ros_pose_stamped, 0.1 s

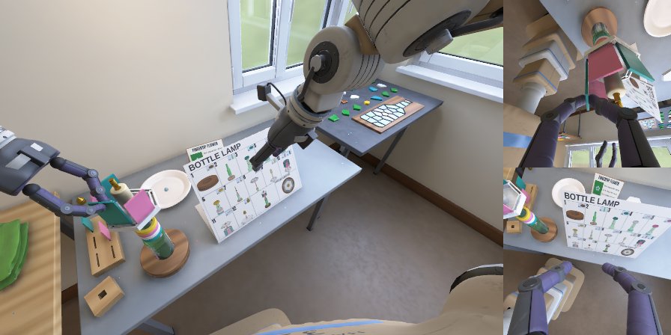R 379 -167 391, 38 18 -91, 42 -91 0, 46, tips 0 -31 146, 0 31 147. L 397 168 367, -17 -47 -87, 96 -30 -3, 0, tips 0 8 146, 0 -7 146. Base. Head -20 45. Camera 97 -28 678, 66 -24 -71, -34 -94 0
right_pose: {position: {x: 0.3794, y: -0.1670, z: 0.3906}, orientation: {x: -0.954, y: -0.210, z: -0.209, w: 0.046}}
right_gripper: {position: 0.0458}
right_thumb: {thumb_x: 0.0000, thumb_y: -0.0315, thumb_z: 0.1461}
right_index: {index_x: 0.0000, index_y: 0.0310, index_z: 0.1465}
left_pose: {position: {x: 0.3967, y: 0.1682, z: 0.3671}, orientation: {x: 0.776, y: 0.576, z: -0.213, w: 0.142}}
left_gripper: {position: 0.0000}
left_thumb: {thumb_x: 0.0000, thumb_y: 0.0082, thumb_z: 0.1456}
left_index: {index_x: 0.0000, index_y: -0.0069, index_z: 0.1463}
base: {forward: 0.0000, left: 0.0000, turn_left: 0.000}
head: {pan: -0.348, tilt: 0.784}

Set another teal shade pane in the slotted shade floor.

right_pose: {position: {x: 0.3798, y: -0.1662, z: 0.3905}, orientation: {x: -0.954, y: -0.210, z: -0.209, w: 0.046}}
right_gripper: {position: 0.0459}
right_thumb: {thumb_x: 0.0000, thumb_y: -0.0313, thumb_z: 0.1461}
right_index: {index_x: 0.0000, index_y: 0.0318, index_z: 0.1464}
left_pose: {position: {x: 0.3972, y: 0.1716, z: 0.3611}, orientation: {x: 0.774, y: 0.563, z: -0.241, w: 0.162}}
left_thumb: {thumb_x: 0.0000, thumb_y: -0.0018, thumb_z: 0.1404}
left_index: {index_x: 0.0000, index_y: 0.0083, index_z: 0.1381}
head: {pan: -0.345, tilt: 0.784}
